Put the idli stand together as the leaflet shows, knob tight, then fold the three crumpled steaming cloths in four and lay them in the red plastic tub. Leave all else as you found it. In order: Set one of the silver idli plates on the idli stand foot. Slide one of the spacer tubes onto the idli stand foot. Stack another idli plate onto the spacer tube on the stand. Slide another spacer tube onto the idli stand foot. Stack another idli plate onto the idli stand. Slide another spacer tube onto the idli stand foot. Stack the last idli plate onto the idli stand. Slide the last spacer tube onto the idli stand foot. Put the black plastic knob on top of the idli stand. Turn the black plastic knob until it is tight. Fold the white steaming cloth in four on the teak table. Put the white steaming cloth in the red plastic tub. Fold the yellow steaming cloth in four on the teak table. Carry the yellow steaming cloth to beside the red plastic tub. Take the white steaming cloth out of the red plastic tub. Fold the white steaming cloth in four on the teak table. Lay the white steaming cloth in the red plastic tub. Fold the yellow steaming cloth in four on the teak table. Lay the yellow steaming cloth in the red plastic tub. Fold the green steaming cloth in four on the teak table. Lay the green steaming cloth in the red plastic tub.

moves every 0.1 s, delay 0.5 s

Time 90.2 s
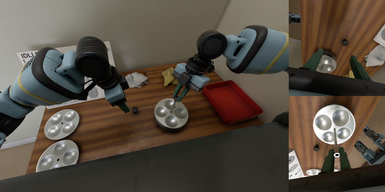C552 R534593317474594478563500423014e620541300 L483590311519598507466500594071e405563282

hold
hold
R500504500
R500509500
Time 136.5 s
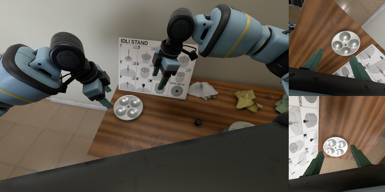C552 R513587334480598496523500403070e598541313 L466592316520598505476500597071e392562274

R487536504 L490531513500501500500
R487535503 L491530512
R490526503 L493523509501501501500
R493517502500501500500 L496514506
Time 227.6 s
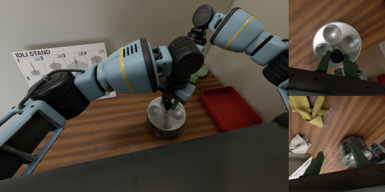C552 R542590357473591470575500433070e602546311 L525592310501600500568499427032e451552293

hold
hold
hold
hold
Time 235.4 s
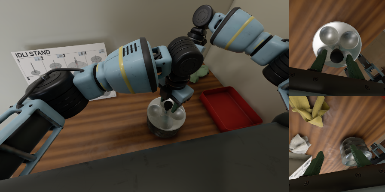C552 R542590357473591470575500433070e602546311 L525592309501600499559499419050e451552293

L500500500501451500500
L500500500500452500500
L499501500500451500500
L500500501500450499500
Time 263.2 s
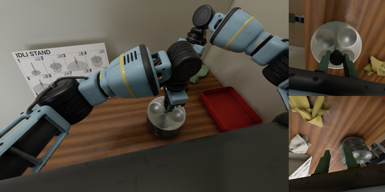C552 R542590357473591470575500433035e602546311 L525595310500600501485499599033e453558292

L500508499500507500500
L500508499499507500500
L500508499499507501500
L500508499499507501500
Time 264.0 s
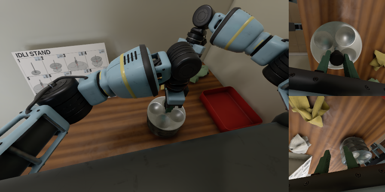C552 R542590357473591470575500433035e602546311 L525595310501600501503499600033e452557292

L500508499499504500500
hold
L500508499500503500500
L500508499500505501500
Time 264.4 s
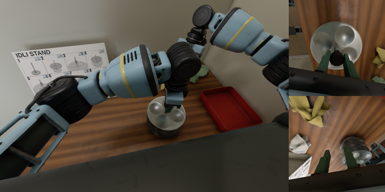C552 R542590357473591470575500433035e602546311 L525596310500600501510499600032e452557292

L500508499499506501500
L500508499499505501500
hold
hold
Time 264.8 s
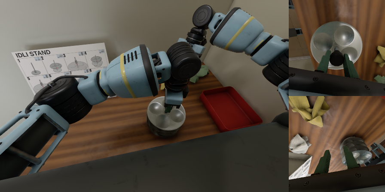C552 R542590357473591470575500433035e602546311 L525596310501600500513500599032e452557292

L500507499499502500500
L500506499
L500505499
hold
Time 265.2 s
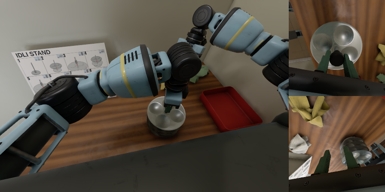C552 R542590357473591470575500433035e602546311 L525596310500600501518500598032e452557292

L500504499
L500504499500503500500
L500504499500505500500
L500504499499505501500
L499504499499506501500
L499504499500506500500
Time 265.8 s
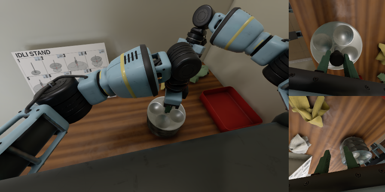C552 R542590357473591470575500433035e602546311 L525596310500600500519500598032e452557292

L499505500500506500500
L499505500500506501500
L499504500500506501500
L500504500499506501500
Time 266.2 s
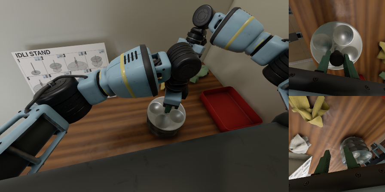C552 R542589357473591470575500433035e602546311 L525596310500600500524500597032e452557292

L500504500499506500500
L499504500500506500500
L499505500500506500500
L500504500500506501500
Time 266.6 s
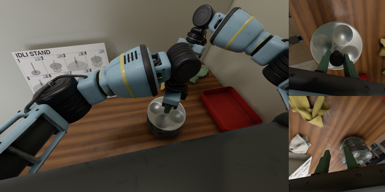C552 R542589357473591470575500433035e602546311 L525596310500600501531499595033e452557292

L500504500499506501500
L500504500499506500500
L499504499500506500500
L499504499500506500500
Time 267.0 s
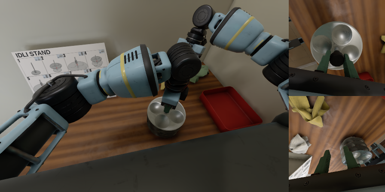C552 R542590357473591470575500433035e602546311 L525596310500600500538499593032e452556292

L499504500500506500500
L499504500500506501500
L500504500500505501500
L500505500499506500500
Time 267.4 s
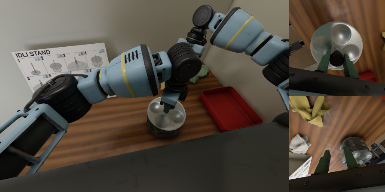C552 R542590357473591470575500433035e602546311 L525596310500600500544500590032e452556292

L500504500499506500500
L500504500500506501500
L500504500500506501500
hold
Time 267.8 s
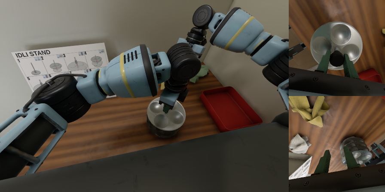C552 R542590357473591470575500433035e602546311 L525596310500600500550500587032e452556292

hold
L500501500500500500500
Le498494501
L500500500499500500500
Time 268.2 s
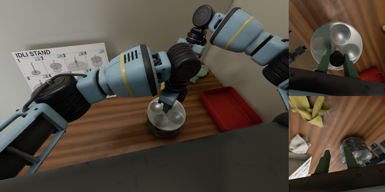C552 R542590357473591470575500433035e602546311 L525596310500600501556500583032e452556292

L500499499e498490502
L500497500e498489502
Le499490502
hold
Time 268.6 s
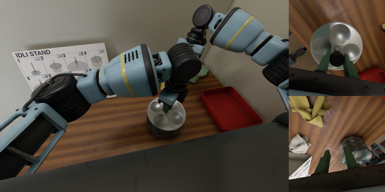C552 R542590357473591470575500433035e602546311 L525596310500600500557500582032e451554292

L499497499
hold
hold
hold
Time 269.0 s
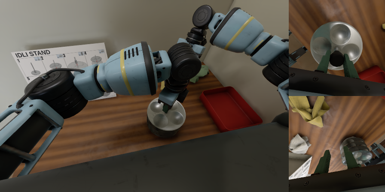C552 R542590357473591470575500433035e602546311 L525596309500600500557500582032e450551293

hold
L501499500500500500523
hold
hold
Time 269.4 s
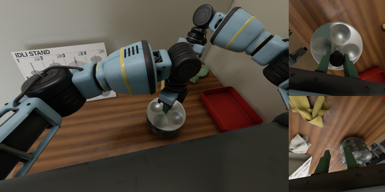C552 R542589357473591470575500433035e602546311 L525596309500600500557500582032e450550293

hold
hold
hold
L499488499500499500500e499490501
L499475499501497500500e498475502
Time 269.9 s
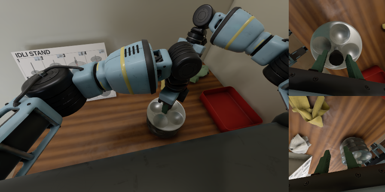C552 R542589357473591470575500433035e602546311 L525595309500600500557500582055e451550293

L499471500501495500500e498473502
L498474500500493499500e497477501
L494479500499488498500e492484501
L490484500499485498497
L485490500499484498500
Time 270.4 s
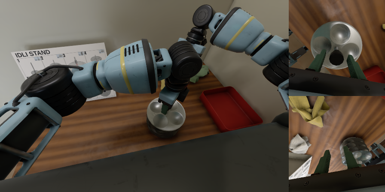C552 R542589357473591470575500433035e602546311 L525592309500600500556500583055e450545294

L481491501499483497497
L477493501499483497500
L475494502499483497500
L474495502499483498500
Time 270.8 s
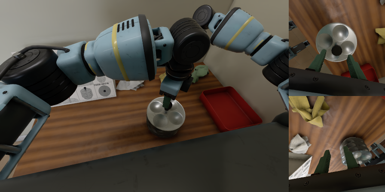C552 R542590357473591470575500433035e602546311 L523581309502600500543499590055e447538294

L474497502499483498500
L475499502499483498497
L475500502500483498500
L474500502501483498500
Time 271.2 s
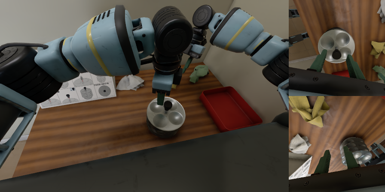C552 R542590357473591470575500433035e602546311 L514578310506600500518499598052e436538294

L473500502501484498500
L472500502500484498500e472500491
L472500503500483498500
L470500503501483498500
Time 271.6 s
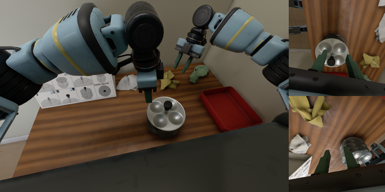C552 R542590357473591470575500433035e602546311 L503576311509600501492499600049e423540292

L470501502501483498497
L468501503501483498500
L468502503500484499500
L470502502500485499500
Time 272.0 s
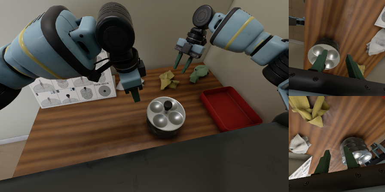C552 R542590357473591470575500433035e602546311 L490577312511599505466499594049e411541288

L474501502500487499500
L479501502500490499500
L485501502501493499500
L492501501501496500500
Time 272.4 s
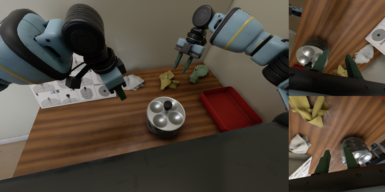C552 R542590357473591470574500433035e602546311 L477577313513599510443499582046e398543282

hold
hold
hold
R493505505500503500500
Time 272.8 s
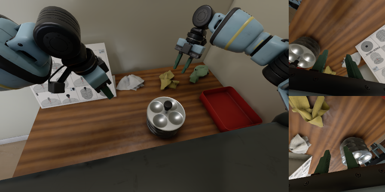C552 R542590357473591470575500433035e602546311 L466578313512598512429500570046e391544277

R486512510500506499504
R481518515500509499500
R477520518501510499505
R474522519501511499500
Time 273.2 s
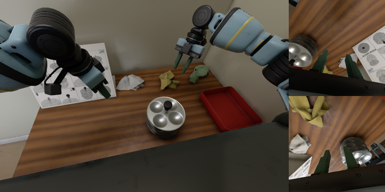C552 R542590357473591470575500433035e602546311 L465578314512598513427499569046e390544276

R473523520501512499503
R473524521501513499500
R473523522502512499503
R474523521502512498500
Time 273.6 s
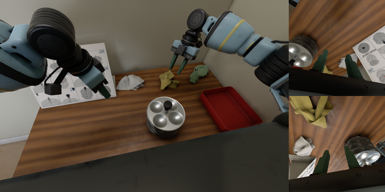C552 R536596362471592473567499426042e594549314 L465578314512598513428499569046e391544276

R474523521501512498503
R475522520501512499500
R476520519502511499500
R480516516502509499500
